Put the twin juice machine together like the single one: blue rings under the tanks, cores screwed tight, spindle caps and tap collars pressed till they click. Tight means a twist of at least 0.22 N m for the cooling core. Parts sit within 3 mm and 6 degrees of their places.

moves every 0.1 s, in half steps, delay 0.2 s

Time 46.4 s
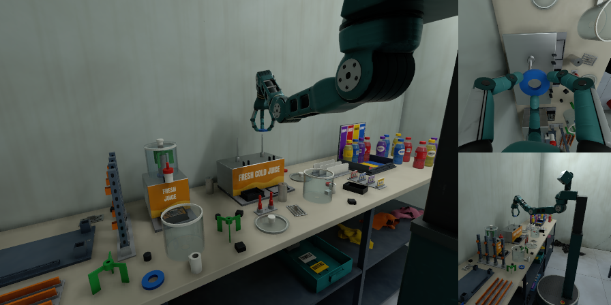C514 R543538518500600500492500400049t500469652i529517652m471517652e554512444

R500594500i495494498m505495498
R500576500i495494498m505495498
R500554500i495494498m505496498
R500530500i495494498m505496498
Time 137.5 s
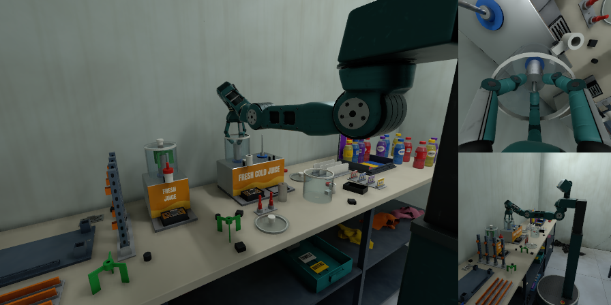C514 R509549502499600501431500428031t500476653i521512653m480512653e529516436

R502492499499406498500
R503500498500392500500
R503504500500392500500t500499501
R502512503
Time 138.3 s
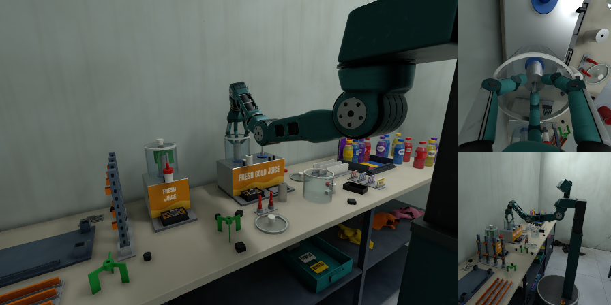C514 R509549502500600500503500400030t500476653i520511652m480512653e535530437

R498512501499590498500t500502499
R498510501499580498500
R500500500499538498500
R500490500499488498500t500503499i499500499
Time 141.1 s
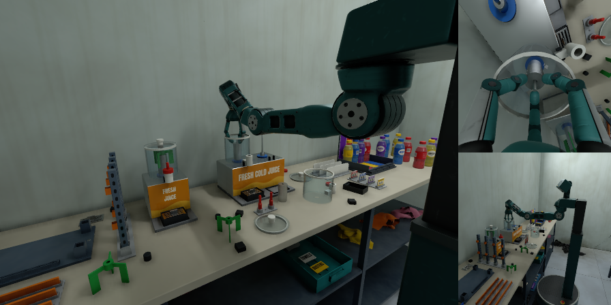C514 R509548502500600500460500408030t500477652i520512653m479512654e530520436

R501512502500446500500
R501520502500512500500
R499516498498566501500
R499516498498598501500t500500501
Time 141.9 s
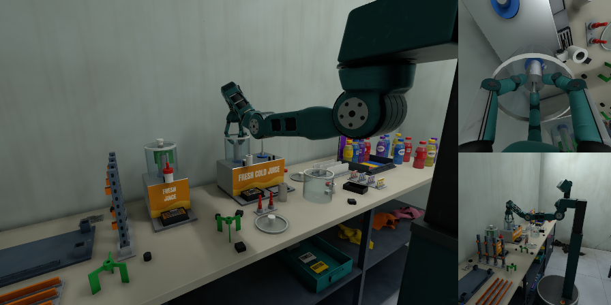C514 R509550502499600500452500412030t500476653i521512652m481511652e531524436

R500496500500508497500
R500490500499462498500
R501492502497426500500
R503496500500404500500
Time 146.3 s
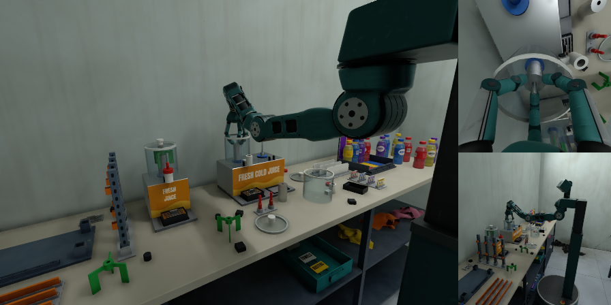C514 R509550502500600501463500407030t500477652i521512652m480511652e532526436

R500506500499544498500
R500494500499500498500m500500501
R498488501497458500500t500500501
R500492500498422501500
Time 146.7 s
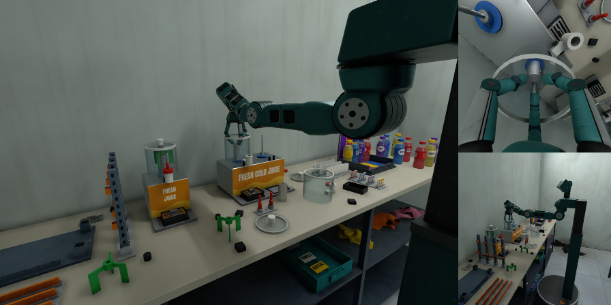C514 R509550502500600500431500428031t500477652i521512652m480512652e529514436

R502496499500400500500
R502500499500390500500m500500499
R500506500500408500500t500500499
R501516502500466500500
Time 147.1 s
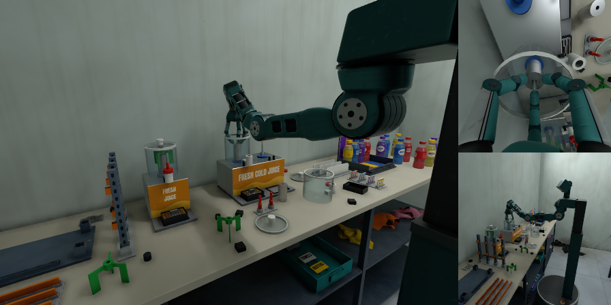C514 R509548502500600500486500401030t500477653i520512652m480512653e532525436

R501520502500530500500
R500516497500578500500
R500514497499600498500t500499501
R500512500499590498500
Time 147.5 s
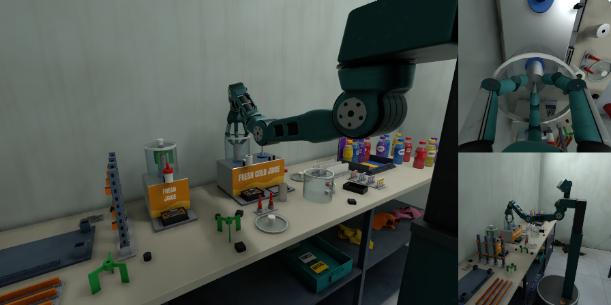C514 R509550502500600501496501400030t500477652i520512652m480512652e534530436

R500512500499574498500
R500512500497568500500
R500504500t500499501
R499492498499494498500i499499500m501499500
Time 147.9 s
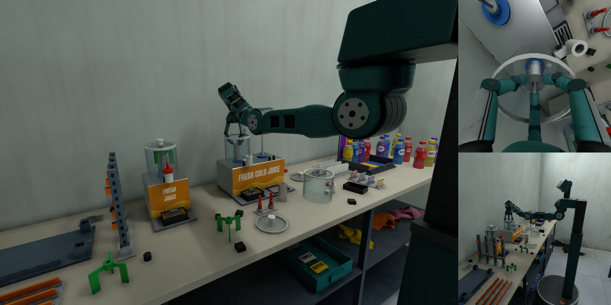C514 R509550502500600501438501421031t500477652i521512652m479512652e529520436

R499488498499450498500t500499501m501499501
R500492500500416500500
R503498500500398500500t500501500
R504502499500390500500m500500499
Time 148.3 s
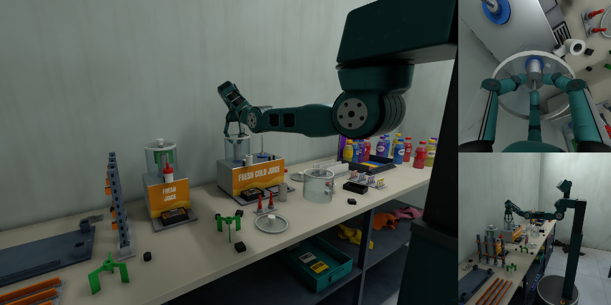C514 R509549502500600500451500413030t500476653i520512652m480512653e529518436

R503508500500416500500m500500499
R501516502500478500500
R500518500500540500500
R499516498498586501500
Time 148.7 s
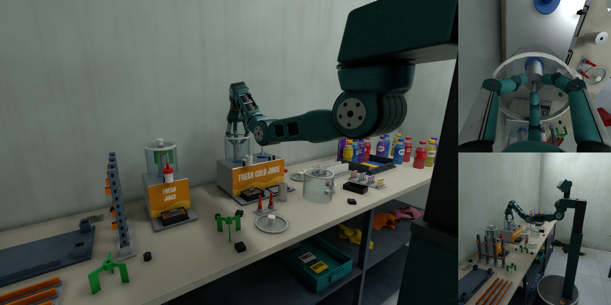C514 R509550502500600500515500401029t500477653i520511652m480511652e535530437

R499516498497600500500
R500514500499588498500t500500499m499501501
R500514500498574497500
R500512500498566497500m498501502
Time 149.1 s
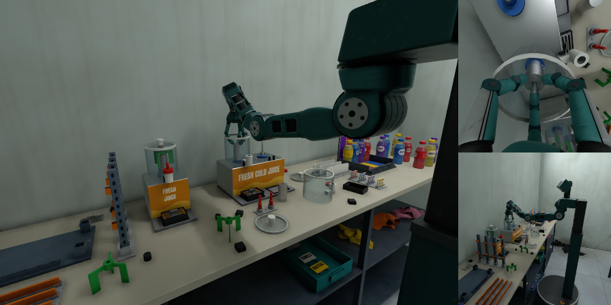C514 R509550502499600501458500409029t500477653i520512652m481511652e531525436

R500502500499530498500
R499490498499484498500t500500501
R499488498499442498500
R500492500500412500500m501499499
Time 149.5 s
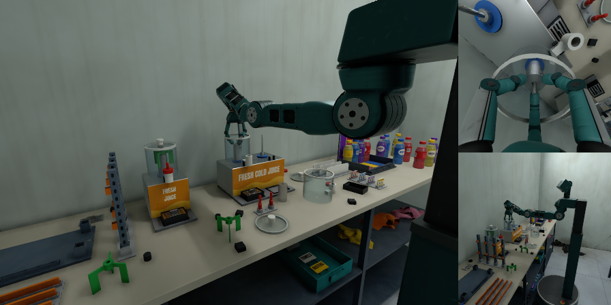C514 R509550502500600500433500426031t500476652i520512652m479512653e529514436

R503500500500396500500
R503502500500390500500
R503510500500428500500
R501518502500492500500
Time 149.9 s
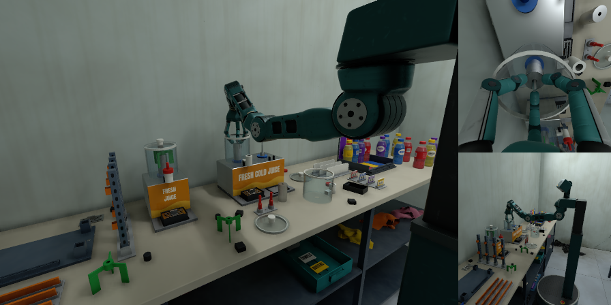C514 R509549502501600500494500400030t500476653i520511652m480512653e532527436

R499518498498552501500
R499514498498592501500
R499512498499598498500
R497510500499584498500t500502499
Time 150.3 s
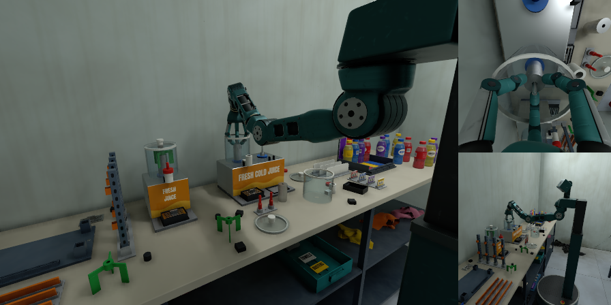C514 R509550502500600500489500401032t500475653i521512652m479512653e534530436

R499510498502572499500m503498499
R500506500502560499500t500503499
R499494498500522497500t500504499m504498499
R498482497502478499500i497498499
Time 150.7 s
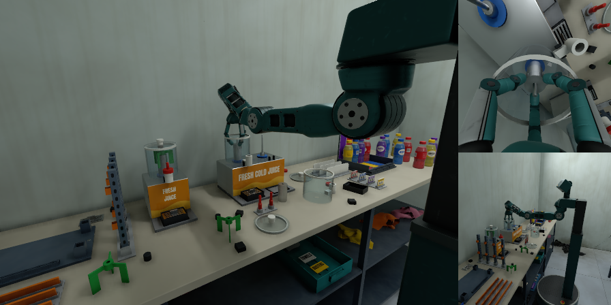C514 R509551503500600500435500424034t500475653i522513653m477513653e530519436

R498482497500436500500t500504499m505497499
R500492497498408501500m502499499
R503500500500394500500t500499500m499500500
R504504502500392500500i501500500
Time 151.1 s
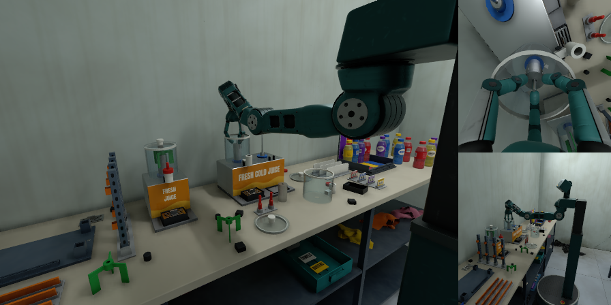C514 R509549502500600499458499409028t500478652i520512653m481511652e530520436

R501502502500424500500
R501500502501470502500
hold
hold
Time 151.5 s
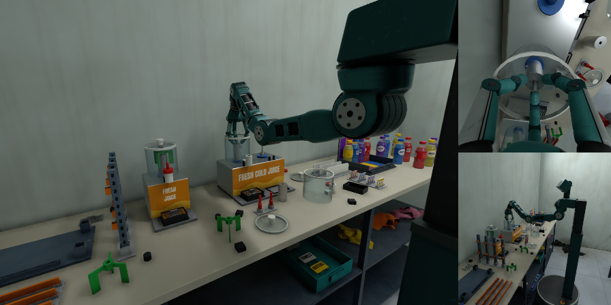C514 R509549502501600500521500402030t500477652i520512653m480511652e536530437

Rt500498500i501501500m498501500
R500500500t500494500i505503500m494503500
hold
hold
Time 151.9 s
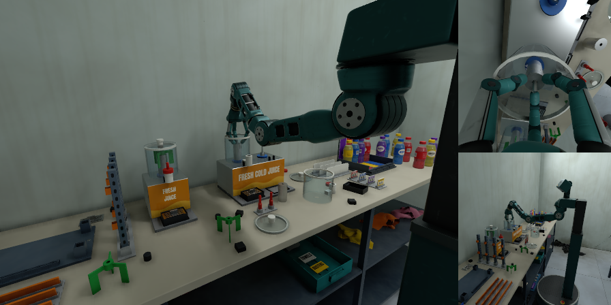C514 R509549502500600500521500402032t500476652i521512653m479512652e536531437

hold
R500504500
R500510500
R500512500
R500510497m498501501
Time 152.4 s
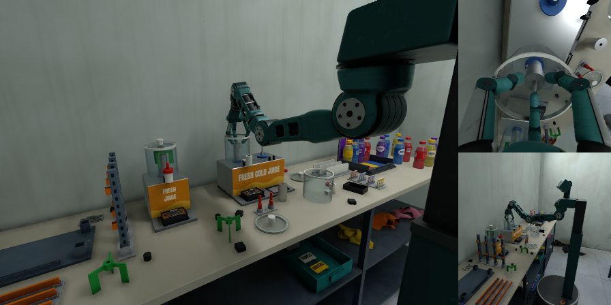C514 R509549503500600500521500402041t500471652i525514653m476514652e536531437

R500508497i502501500m497502501
Rt500504500i497498500m502499500
Rt500505500m504498500
Ri497498500
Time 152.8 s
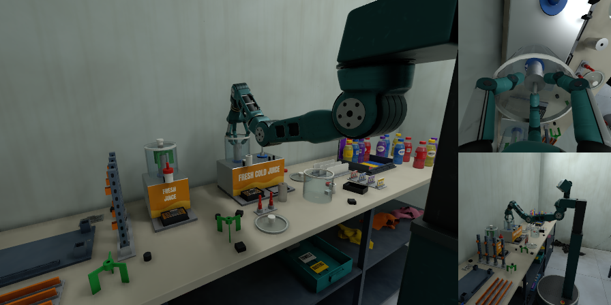C514 R509550503500600500521500402039t500471652i523513652m476514652e536531437

Rt500499500i499500500m499501500
R500504500t500505498i493496497m507496497
Rt500506498
hold
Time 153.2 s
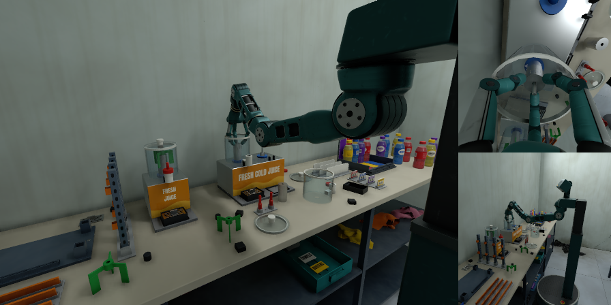C514 R509551502500600500521500402033t500474652i521512652m478513652e536531437

hold
R500504500500514500500
R500504500500528500500
R500504500499532498500
R500504500499532498500
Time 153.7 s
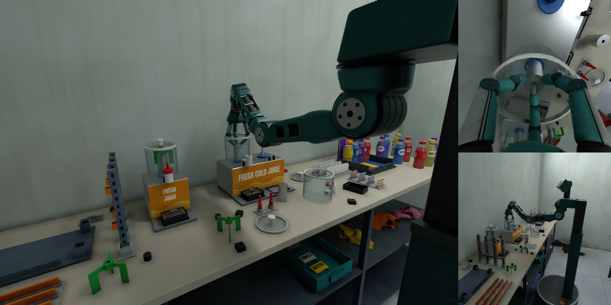C514 R509551502500600500515500401031t500475652i520512652m480512652e536531437

R500506500499534498500
R500508500500534500500
R498508501500534500500t500504499i494497498m506497498
R498508501499532498500t500504499i493496498m506496498
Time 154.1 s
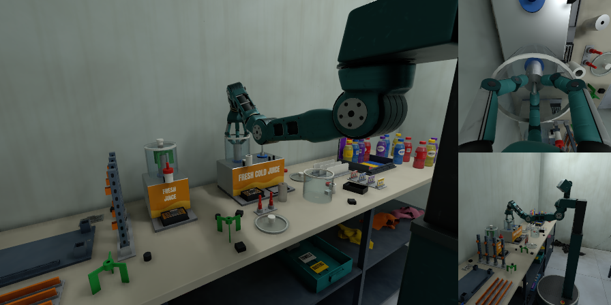C514 R509550502500600500490500400026t500479651i518510651m482511651e534529436

R498508501499534498500t500504498i492496497m508496497
R498510504499532498500t500504498i491495496m509495496
R498510504500520500500t500505498i491495496m510494496
Rt500506498i489494495m511494495
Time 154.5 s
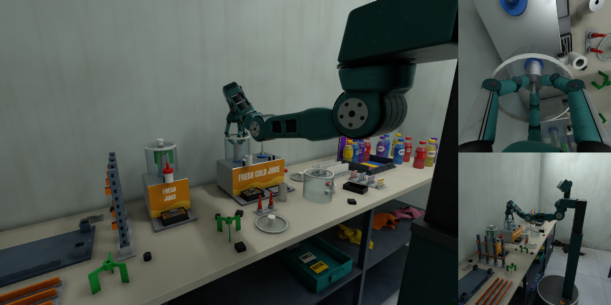C514 R509550502500600500467500406024t500480650i517510651m482511651e532526436

Rt500507497i488493494m512493494
Rt500508497m513492494
R498508504499504498500t500509496i486492493m514492493
R498508504499514498500i485492492m515491492
R498510504500522500500t500510495i484491491m516491491
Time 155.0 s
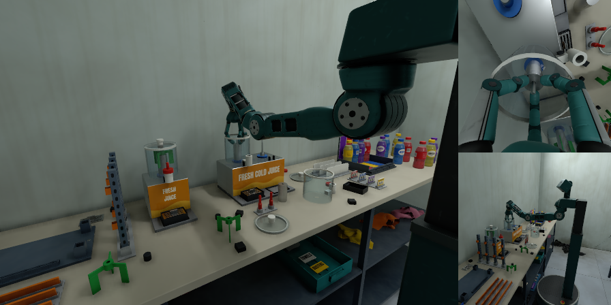C514 R509550502500600500462500408024t500480651i517510651m482511651e531525436

R500510503500528500500t500511495i483490491m517490491
R501508504500528500500t500512494i482490490m518490490
R501508504500518500500t500513494i482489489m519489489
Rt500514493i480489488m520489488
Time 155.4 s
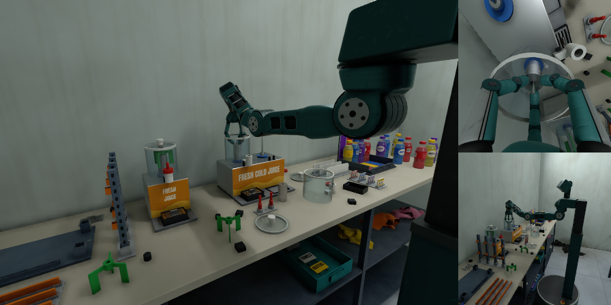C514 R509550502500600500448500414024t500480651i517510651m482510651e530522436

hold
Rt500516493i479488487m522487487
R502508506499506498500
R501508504499516498500
R501508504500524500500
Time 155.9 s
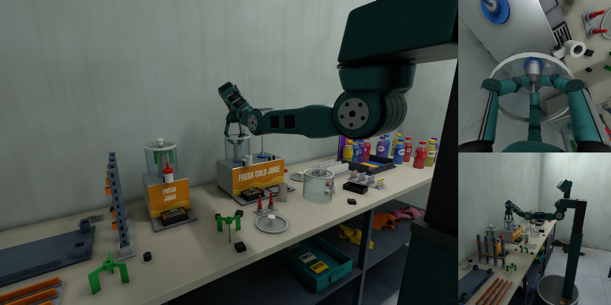C514 R509550502500600500445500416024t500480651i517510651m482510651e530520436

R502510506500530500500
R504510505500530500500
R505510503500520500500
R505510503
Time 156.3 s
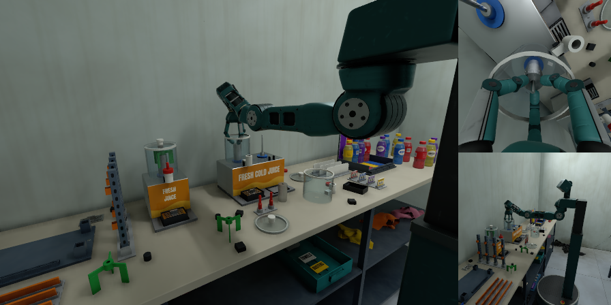C514 R509550502500600500435500424024t500479651i517510651m483510651e529516436

hold
hold
R505508503t500514493i480489488m519489488
R505506503t500505497i491495495m508495495
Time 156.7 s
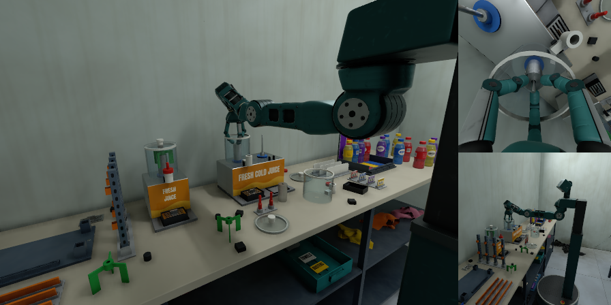C514 R508550502500600500430500429024t500480651i518510651m483510651e528513436

Rt500495500i503502500m496502500
Rt500491501i508504501m492505501
Rt500490502i509505502m491505502
Rt500492502m491505502
